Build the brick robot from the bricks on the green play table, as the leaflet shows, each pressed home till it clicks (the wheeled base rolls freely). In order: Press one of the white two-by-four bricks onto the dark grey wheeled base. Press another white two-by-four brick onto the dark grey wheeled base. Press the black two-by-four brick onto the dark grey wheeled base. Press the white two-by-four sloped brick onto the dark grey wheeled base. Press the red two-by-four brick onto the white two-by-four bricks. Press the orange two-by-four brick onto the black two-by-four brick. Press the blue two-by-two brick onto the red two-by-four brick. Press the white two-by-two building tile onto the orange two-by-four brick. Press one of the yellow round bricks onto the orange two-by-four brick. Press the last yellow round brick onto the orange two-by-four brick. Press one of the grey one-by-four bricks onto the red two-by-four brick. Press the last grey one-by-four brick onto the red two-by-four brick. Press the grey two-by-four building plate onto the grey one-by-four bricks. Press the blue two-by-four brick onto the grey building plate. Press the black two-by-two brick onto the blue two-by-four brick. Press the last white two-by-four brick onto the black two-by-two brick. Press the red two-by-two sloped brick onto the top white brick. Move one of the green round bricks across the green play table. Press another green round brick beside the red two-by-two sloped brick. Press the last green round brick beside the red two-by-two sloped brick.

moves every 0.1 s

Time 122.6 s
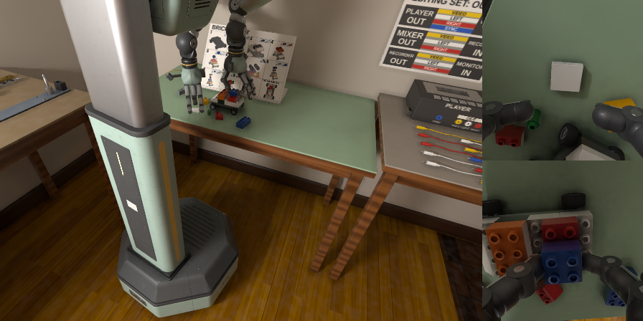C539 R505619510502600500594498465025t500478644i523578645m500520646r477578645e560505488 L465629503509600501483500599045t500532630i523397629m500470630r477402633e420530559

L499504500r500498498
L500512501r500495496
L500518501
L499519500
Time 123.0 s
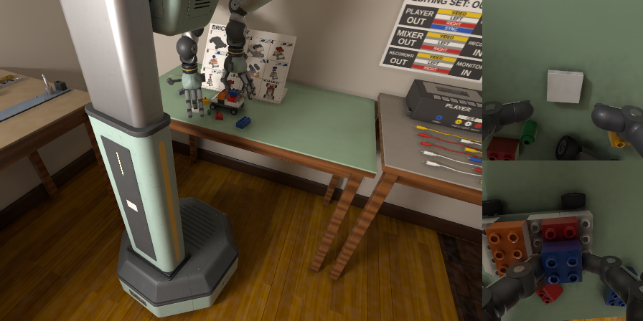C539 R505619510502600500594498465025t500478644i523578645m500520646r477578645e560505488 L465635503509600501483500599044t500532629i523397629m500470630r477400631e419533558

L499518499
L500515499r500498498
L500512500
hold
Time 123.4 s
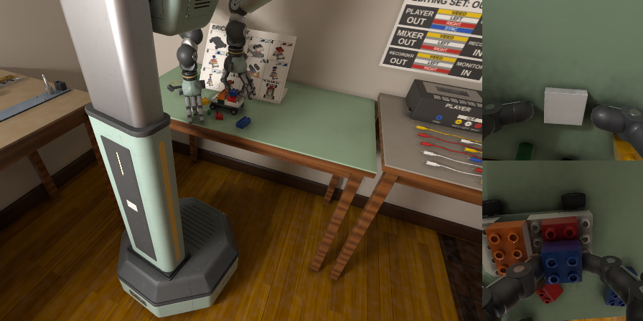C539 R505619510502600500594498465025t500478644i523578645m500520646r477578645e560505488 L465641503509600501483500599044t500531629i523397629m500470630r477399631e417537557

L500502500500501500500m500500501r500498498
Lr500497497
hold
Lt500497500m500502501r500498498
Lt500494500m500505501
Lt500490500m500509501
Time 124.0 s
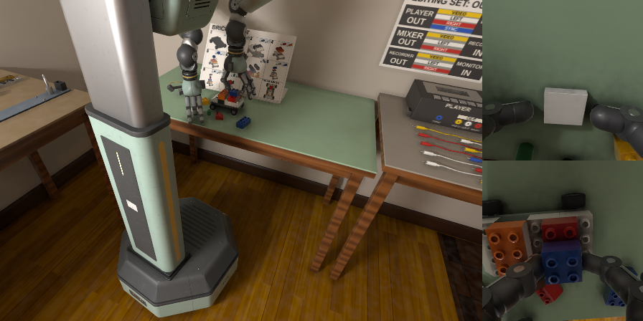C539 R505619510502600500594498465025t500478644i523578645m500520646r477578645e560505488 L465641503509600501484500599042t500530628i523397629m500471630r477400631e417537557

Lt500490501m500511501
Lt500498499i500501501m500505499r500498498
Lt500492497i500505504m500513495r500501501
Lt500488494i500506505m500520489r500504503
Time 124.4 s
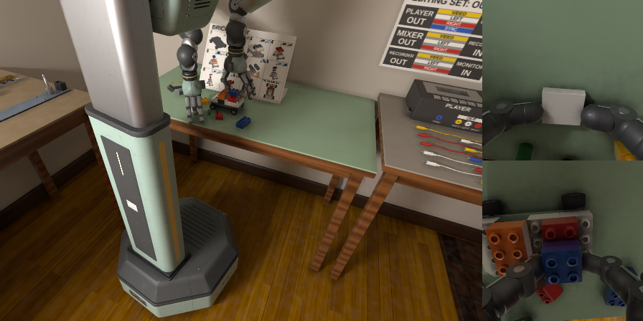C539 R505619510502600500594498465025t500478644i523578645m500520646r477578645e560505488 L465641503509600501484500599027t500523628i523398630m500478629r477401632e417537557

Lt500487494i500506505m500520489r500506505
Lt500486493i500506505m500521489r500508506
Lt500486493i500506505m500522489r500506505
Li500506505r500507505
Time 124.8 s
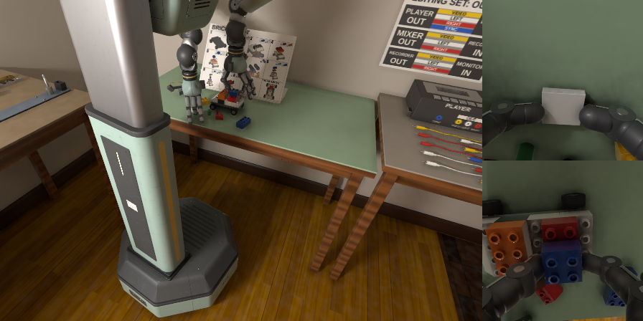C539 R505619510502600500594498465025t500478644i523578645m500520646r477578645e560505488 L465641503509600501484501599026t500522628i523401632m500479629r477403634e417537557

Li500506505m500522488
hold
R501506498t500517494m500474489 L500500501i500507506r500507505
R501503498t500504499m500493499 L500497501i500509506
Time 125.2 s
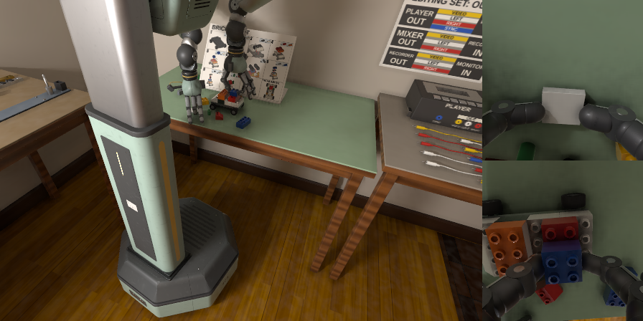C539 R505619510502600500594498465025t500478644i523578645m500520646r477578645e560505488 L465641503509600500484501599025t500522628i523402634m500479629r477405636e416537557

R500500499t500499500m500500501 L500493501
L501489501i500506505m500521489r500507504
Rt500499500m500500499 L503482501502501500500t500487493i500507504m500520490
Rm500500499 L511469502501505500500i500507504m500519490r500504502e515479507
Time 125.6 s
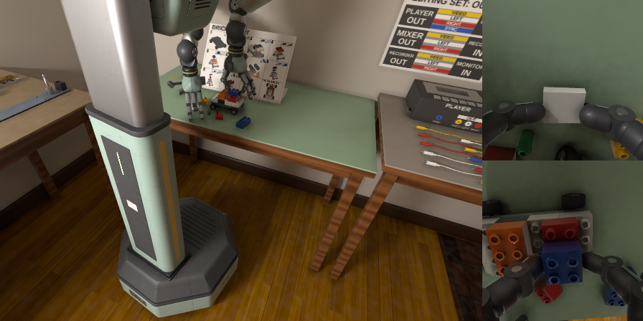C539 R505619511502600499594498465029t500476644i523578645m500523647r477578645e560505488 L465638503509600501484501599025t500522629i523409638m500479629r477412641e418534558

R500496498t500497500m500503499 L515464504500507500500t500488493m500518490r500505503e518473508
R500488498t500496500 L510476503500505500500t500488494i500507504m500517491r500506503e512482504
R506481497501502500500t500496500m500503500 L508489502501505501500t500489494i500507503e508492502
R526479491501509500500i500509495r500509495 L522485508500511500500i500506503e513485502
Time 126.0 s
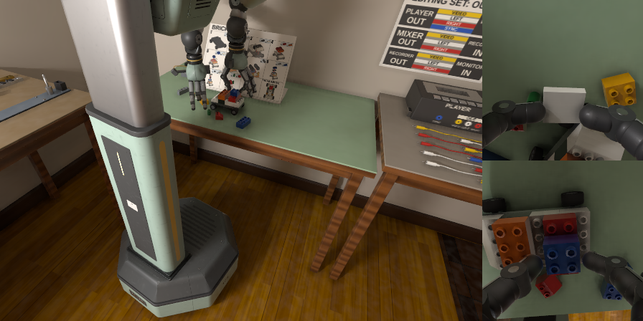C539 R506614510502600500593498464035t500473644i523578645m500525646r477578645e561501487 L470626505509600501494500600025t500522629i523418643m500479630r477419644e423527560

R546484483500514501500i500514492m500502500r500514492 L538478514500518500500m500516492r500503501e520478503
R556494480500517501500i500516490r500514492 L546481516501522501500i500502501e526480500
R559504479500518501500i500513491r500516490 L545488515500522501500e525483498
R557512480501518501500i500510493r500512492 L535499513500517500500
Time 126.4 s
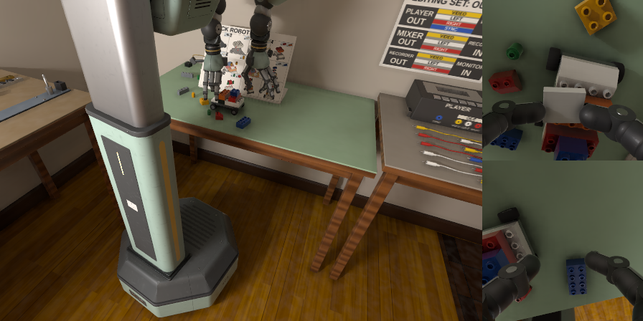C539 R525611504501600500584499445038t500471644i523591637m500527646r477590638e579497469 L486619511508600498520500598025t500522629i523422645m500479630r477422645e434518560

R551518482501516501500i500507495r500510493 L524506509500512499500
R538524487500512500500i500505497e518519467 L510505504500506499500
R524525491500508500500i500504497e509523479
R511516495r500501499 L498500500
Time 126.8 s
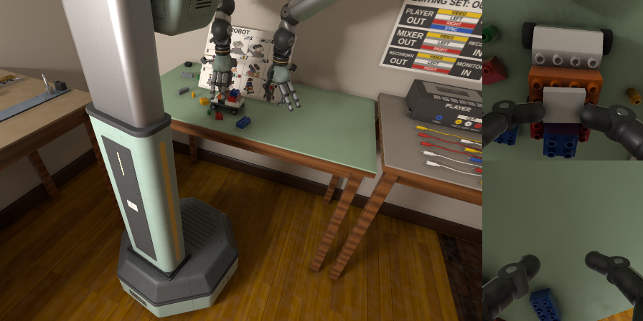C539 R546621496499600500569501428038t500471644i523601630m500527646r477601631e588504454 L495620514508600497535500594025t500522629i523422645m500479630r477422645e437518559

R502504499500501499500
R499499500r500502498
Ri500501499
hold
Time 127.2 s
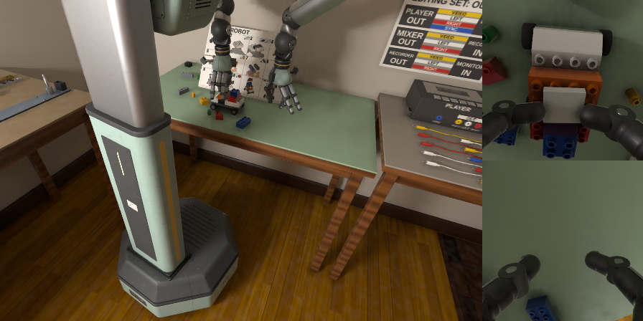C539 R547622496500600500568500427038t500471644i523601630m500527646r477601631e588505453 L495620514509600497535500594025t500522629i523422645m500479630r477422645e437518559

hold
R498499500
L498500500
hold
hold
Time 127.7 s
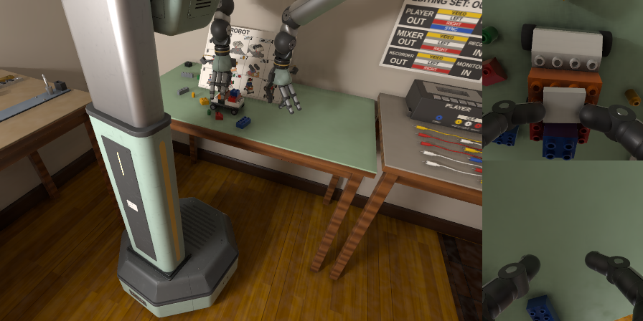C539 R547622496500600500568500427038t500471644i523601630m500527646r477601631e588505454 L495620515509600497535500594025t500522629i523422645m500479630r477422645e437518559

hold
L500503499503501499500
L500506499505501498500
L499505499504500499500
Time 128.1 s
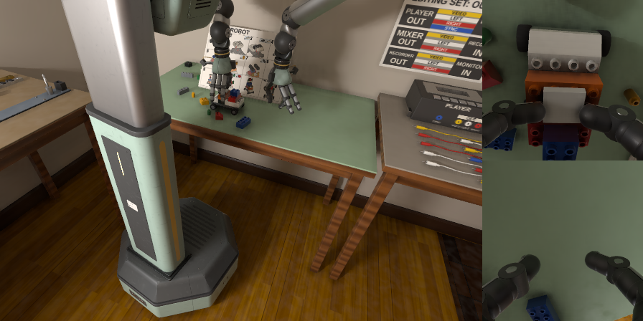C539 R547622496500600500569500427038t500471644i523601630m500527646r477601631e588505454 L495622515510600500536496593025t500522629i523422645m500479630r477422645e438519559

L499502500
L499502500
L499503499
L499504499
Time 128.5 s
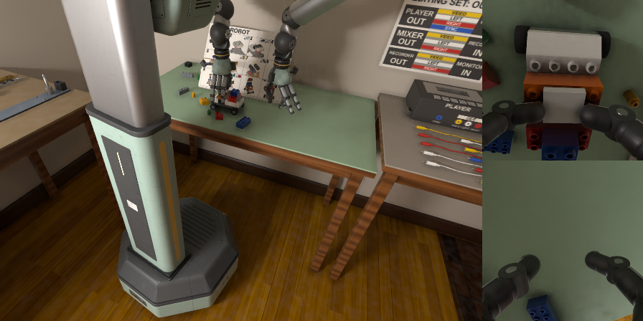C539 R547622496500600500569500427038t500471644i523601630m500527646r477601631e588505454 L495623515510599502535495593025t500522629i523422645m500479629r477422645e439519558

L498505499
hold
Lt500487493m500518492
Lm500519491
Lt500486492
L498504500t500489495m500515494
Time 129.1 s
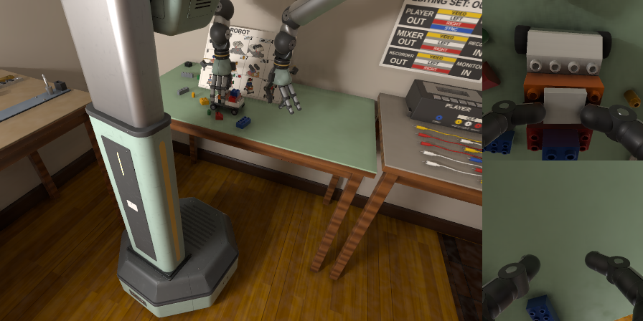C539 R547622496500600500569500427038t500471644i523601630m500527646r477601631e588505454 L495623515510599502535495593025t500523628i523422645m500480629r477422645e438520558

L498502500t500496498m500506498
L499500500t500501500m500500501
Lm500499500
Lt500501500
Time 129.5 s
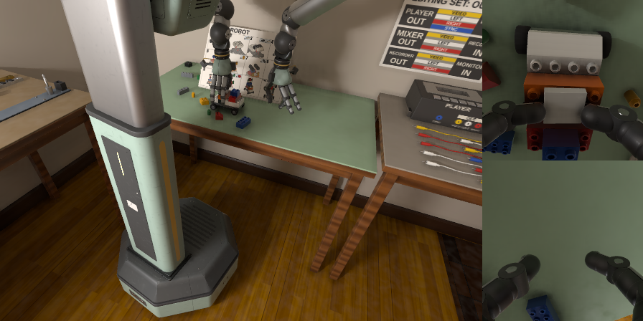C539 R547622496500600500569500427038t500471644i523601630m500527646r477601631e588505454 L495623515510600502535495593026t500523628i523422645m500480629r477422645e439520558

Lt500502500m500498500
L499499500t500503500m500498500
L499494500m500498501
L499489500m500498501
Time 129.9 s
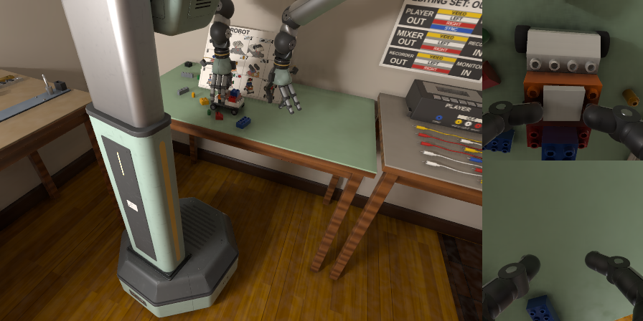C539 R547622496500600500569500427038t500471644i523601630m500527646r477601631e588505454 L495621515510599502535495593030t500526628i523422645m500477629r477422645e439519558

L499491499i500491495m500499501r500491495
Li500484491m500499501r500486492
Lt500500501i500481489r500486492
Li500484489m500499501r500487492
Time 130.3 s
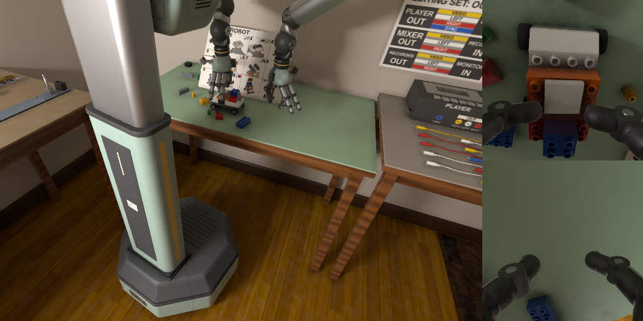C539 R547622496500600500569500427038t500471644i523601630m500527646r477601631e588505454 L495620515510599502535495593032t500526628i523409638m500476630r477411639e439518559

L499500500500500501500t500498501i500489491m500501501r500486490
L498500500499500506500t500494500m500504500
L498501499499500510500t500495500m500505500
L499500499499500508500t500496500m500505500r500498498
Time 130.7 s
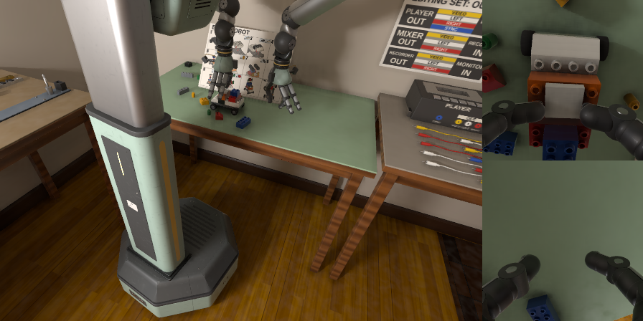C539 R547622496500600500569500427038t500471644i523601630m500527646r477601631e588505454 L495621515500600501536499593025t500522629i523402633m500480630r477398629e443518557

Lt500497500m500505500
Lm500505500
Lt500497500m500505500
Lt500497500m500505500
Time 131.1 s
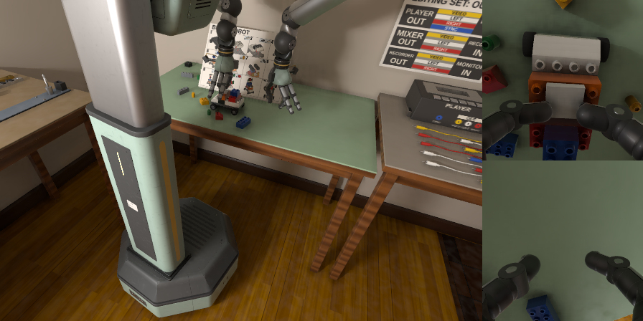C539 R547622496500600500569500427038t500471644i523601630m500527646r477601631e588505454 L494620515499600500536500593017t500520629i523402633m500485630r477397629e444517556

Lt500496500m500505500
Lt500496499m500505500
Lt500496499m500505500
Lt500496499m500505500
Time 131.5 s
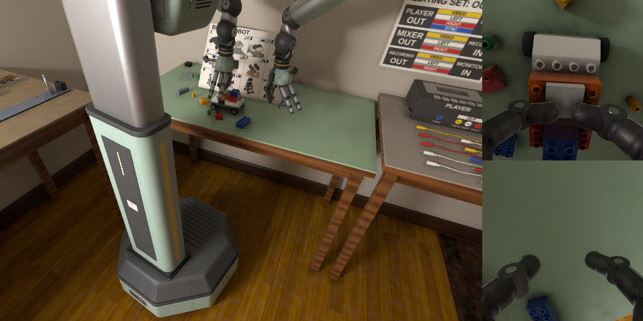C539 R547622496500600500569500427038t500471644i523601630m500527646r477601631e588505454 L495620515499600500536500593008t500516629i523402633m500490631r477397629e444517556

L498500500t500496500m500505500
L498504500t500496500m500505500
L498508499t500496500
L497510499t500495500
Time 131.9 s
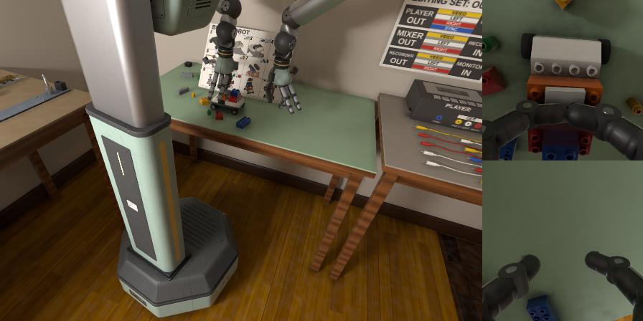C539 R547622496500600500569500427038t500471644i523601630m500527646r477601631e588505454 L494622515499600500536500593000t500512628i523402633m500496629r477397629e444518556

L496512500
L496510500t500497501
L496508499t500498502
L497504499t500498502
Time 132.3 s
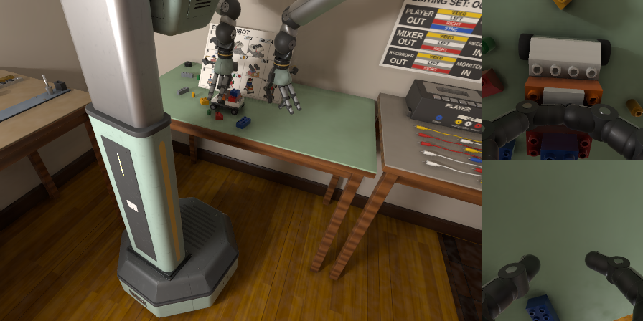C539 R547622496500600500569500427038t500471644i523601630m500527646r477601631e588505454 L494623515500600501536499593000t500509627i523402633m500496628r477397629e444519556

L499499498
L499497498t500497502
L499496498t500499499m500503498
L499496499t500492495i500498498m500513492r500505504
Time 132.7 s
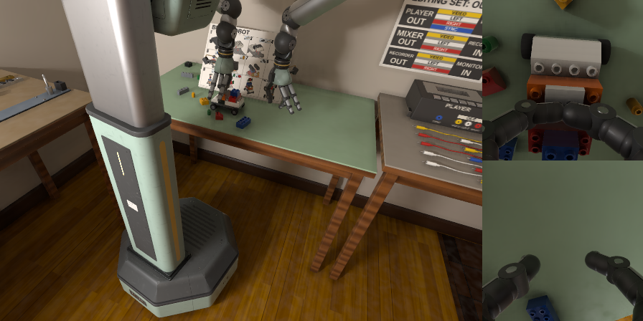C539 R547622496500600500569500427038t500471644i523601630m500527646r477601631e588505454 L494622515499600500536500593000t500509629i523402633m500495631r477397629e444518556

Lt500487490i500501501m500522484r500506505
Lt500486489i500504503m500523482r500506505
Lt500486490i500505504m500522483r500506505
R497498502t500501500m500499500r500502498 L496498501t500487491m500521484r500506504
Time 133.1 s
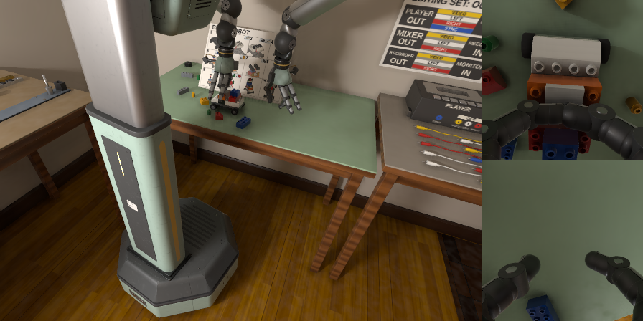C539 R547622496500600500569500427038t500471644i523601630m500527646r477601631e588505454 L494621515499600500536500593000t500507628i523406636m500496629r477404634e444518556

R487492512t500502500i500501499m500497500 L480490506t500494495i500501500m500512490r500502501
R475486524t500507499i500499501m500490498r500499500 L462484514t500509499i500494495m500493498r500495496
R465488535499500499500t500501500i500501499m500498500r500502498 L448487520t500518501i500491493m500479501r500491493e450485519
R460495541498500498500i500502498m500502501r500504496 L440494523t500519502i500490491m500477502e441486517
